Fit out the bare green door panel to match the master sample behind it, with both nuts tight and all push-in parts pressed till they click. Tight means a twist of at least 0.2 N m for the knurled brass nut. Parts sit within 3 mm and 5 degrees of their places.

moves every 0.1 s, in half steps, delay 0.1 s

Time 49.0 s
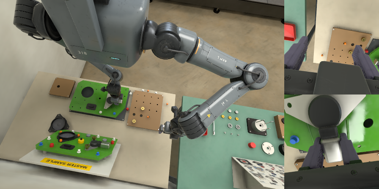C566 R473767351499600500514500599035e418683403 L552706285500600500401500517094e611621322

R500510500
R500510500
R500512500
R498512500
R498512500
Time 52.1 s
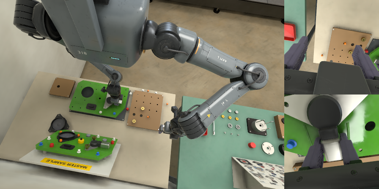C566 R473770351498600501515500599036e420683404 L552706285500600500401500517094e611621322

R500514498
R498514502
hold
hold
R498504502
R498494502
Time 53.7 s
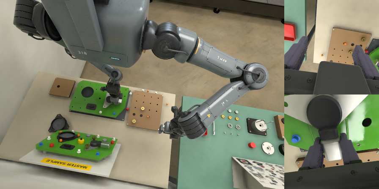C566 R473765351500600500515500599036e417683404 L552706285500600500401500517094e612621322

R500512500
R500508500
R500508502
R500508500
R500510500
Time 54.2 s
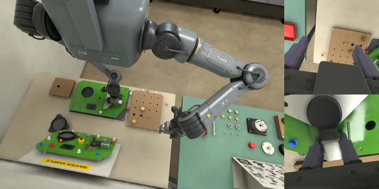C566 R473769351500600500515500599036e419682405 L552706285500600500401500517094e611621322

R500510500
R500512500
R498514502
hold
R498516502
hold
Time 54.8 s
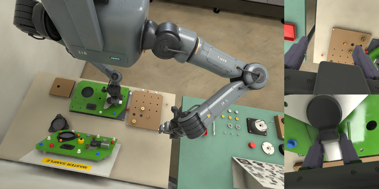C566 R473770351499600500515500599036e419683404 L552706285500600500401500517094e611621322

hold
R498506502
R498494502
R498484502
R498476502500500500500
R500474500
R500476498
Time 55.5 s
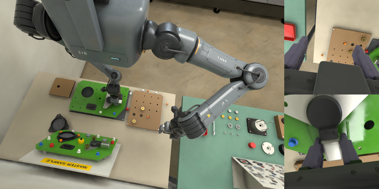C566 R473766351500600500515500599036e417683404 L552706285500600500401500517094e612621322

R500486500
R500494500
hold
hold
R502504498499500494500
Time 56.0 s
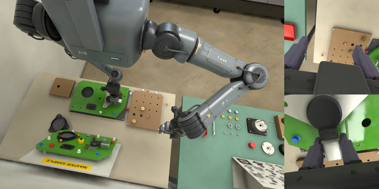C566 R473764351500600500515500599036e417683403 L552706285500600500401500517094e612621322

R502508498499500485500
R500510500497500483500
R500508500497502485500
R502504500498502491500
hold
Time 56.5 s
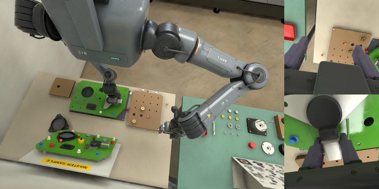C566 R474766351512599498516500599036e416678414 L552706285500600500401500517094e612621322

R500498500
hold
R498498502500498500500
R498500502
R498502502
R500504502500500500500
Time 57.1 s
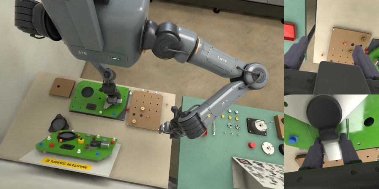C566 R473767351513599498515500599036e416678414 L552706285500600500401500517094e612621322

R500504500
R500504500
R500504498
R500508498
R500498500500500500500
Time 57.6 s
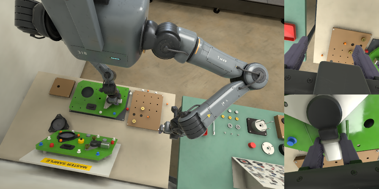C566 R473768351512599499515499599036e417678413 L552706285500600500401500517094e611621322

R498494500497500497500
hold
R500498502500500500500
hold
hold
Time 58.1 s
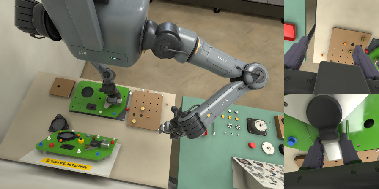C566 R473768352513599498514500599036e416678414 L552706285500600500401500517094e611621322

hold
R498498498
R501496496500502500500
hold
R500500500
R500504500
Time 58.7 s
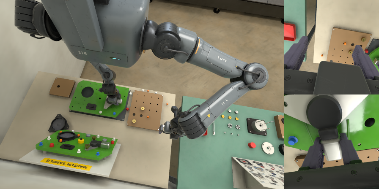C566 R473767351513599498515500599036e417678414 L552706285500600500401500517094e611621322

R500506500
R498510500
R498512500
R498496500498500500500
R498492500496500499500
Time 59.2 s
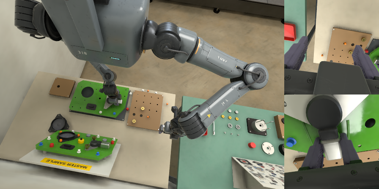C566 R474768351512599499515499599036e417679413 L552706285500600500401500517094e611621322

hold
hold
hold
hold
R500496500498500498500
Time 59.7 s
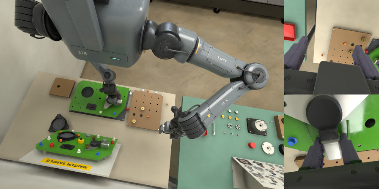C566 R473768351512599498515500599036e416678414 L552706285500600500401500517094e611621322

R500494500496500491500
R498494502496500491500
R498498502
R500502498
R502502498
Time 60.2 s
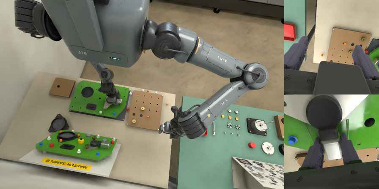C566 R473767351517599497515501599036e416676417 L552706285500600500401500517094e611621322

R502502498
R502504498
R502506498
R500498500500500500500
R500496498498500498500
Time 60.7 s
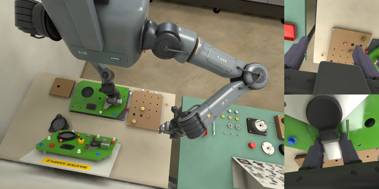C566 R473768351515599497515500599036e417676416 L552706285500600500401500517094e611621322

hold
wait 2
R500498500
R502498500
R502498498498502498500
R505496497
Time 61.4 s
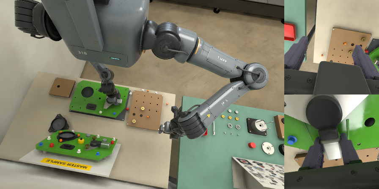C566 R474767351517598497515501599036e417676417 L552706285500600500401500517094e612621322

R502496498500502500500
R502498500
R500502500
R500504500
R500506500
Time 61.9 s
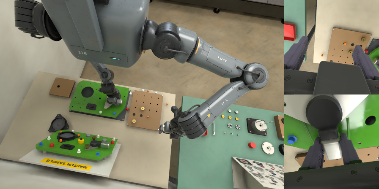C566 R474768351517598496516501599036e417676417 L552706285500600500401500517094e611621322

R500508500
R500510500
R500510500
R500506500
R500504500
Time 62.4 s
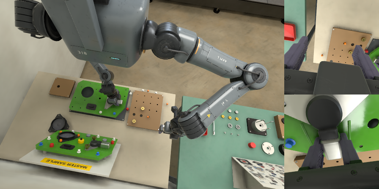C566 R474771351517598496516501599036e418676417 L552706285500600500401500517094e611621322

hold
R500498500500500500500
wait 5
R500498500500500500514
R500500500498500500511
hold
hold
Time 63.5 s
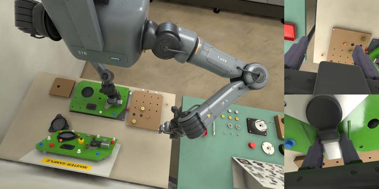C566 R474771351517598496516501599050e418676416 L552706285500600500401500517094e612621322

hold
R500500500
hold
R500480500
R500452498
R521448488503500507500
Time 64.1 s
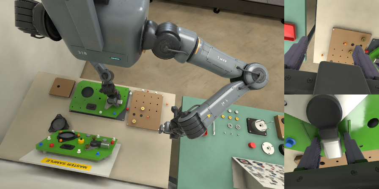C566 R474767351517598496516501599047e416676417 L552706285500600500401500517094e612621322

R553466472503500515500
R574494460505500517500
R576520459504500519500
R556536469503500517500
R526540483502500511500
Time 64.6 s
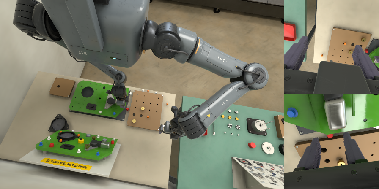C566 R488764344505600498516501599047e426685396 L552706285500600500401500517094e611621322

R505532497
R500514500
R502502500
hold
hold
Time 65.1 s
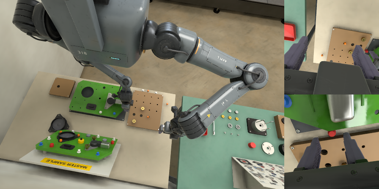C566 R492770342500600499516501599047e432685392 L552706285500600500401500517094e611621322

hold
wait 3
R502508500
R502520500
R502536500e503500495
R502546498e499504487
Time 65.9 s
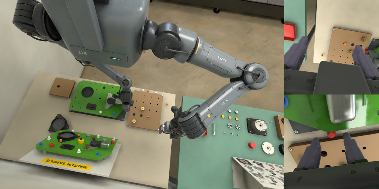C566 R492773342500600499516501599047e433684392 L552706285500600500401500517094e611621322

R498540498e496504489
R500526500e497502493
R500516500e499500496
R500510500
R500504500
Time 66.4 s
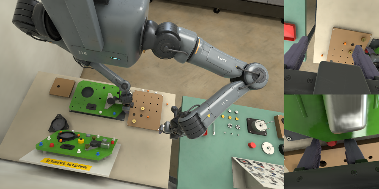C566 R492782342500600499516501599047e433685389 L552706285500600500401500517094e611621322

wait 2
R500500500500500500460
R500500500500500500460
R500500500500500500460
hold
R500500500500500500463
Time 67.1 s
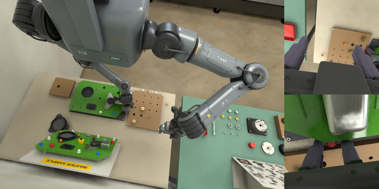C566 R492782342501600499516501599022e433685389 L552706285500600500401500517094e611621322

hold
hold
hold
R500484500500504500500
R498452502500510500500
R495428513500520500500
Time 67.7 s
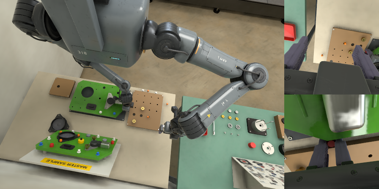C566 R492779342501600499519501598018e433685390 L552706285500600500401500517094e611621322

R493420531500530500500
R489422551502536500500
R484434568502536500500
R481458578502536500500
R481490580502536502500
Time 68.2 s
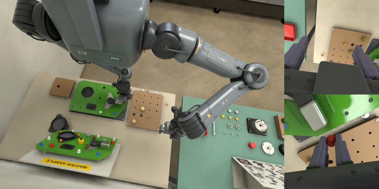C566 R489759354502600499547500588018e425685395 L552706285500600500401500517094e611620322

R487516563500530502500
R494534529500520500500
R498534508
R500516500500502498500
hold
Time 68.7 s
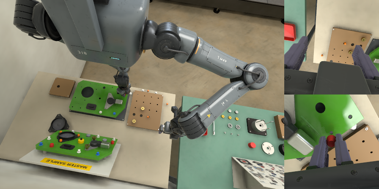C566 R486764365501600499563500578018e423681406 L552706285500600500401500517094e611621322

hold
hold
R500510500500500502500
R500520500
R500520500
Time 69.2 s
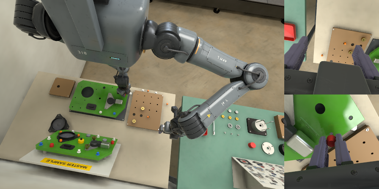C566 R486766364500600499563501577018e423681406 L552706285500600500401500517094e611621322

R500516502
R500512500
R500512500
R500514500
R500514500
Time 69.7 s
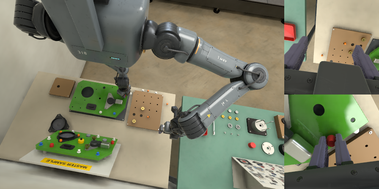C566 R486770364500600499563501578018e424681407 L552706285500600500401500517094e611621322

R500512500
R500510500
R500510500
hold
hold
Re490508490
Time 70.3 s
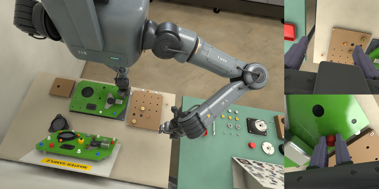C566 R486772364500600499563501577018e424681407 L552706285500600500401500517094e611621322

Re471518471
Re460524459
Re459522454
Re461518455
R500510500500500500500e464516456
